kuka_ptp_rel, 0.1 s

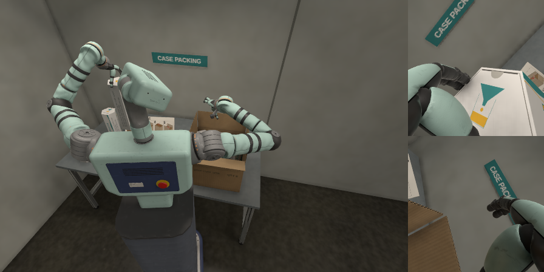R joints 24 74 -15 127 69 -61 37, 467 -274 527, 42 0 -91, 79 50 37, 81, tips 13 -31 89, 18 110 90, 4 111 91. L joints 77 62 -24 101 125 -131 81, 466 229 724, 0 1 -100, -96 26 0, 81, tips 13 19 99, 17 -92 102, 3 -91 105. Torso joints 449. Base. Camera -526 -190 1157, 77 -3 -64, -4 -100 0

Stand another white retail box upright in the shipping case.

L: PTP_REL {A1 2.56, A2 -2.15, A3 -1.39, A4 -1.10, A5 0.60, A6 0.35, A7 -0.63}
L: SET_middle({middle_x 0.1, middle_y 1.3, middle_z 0.3})
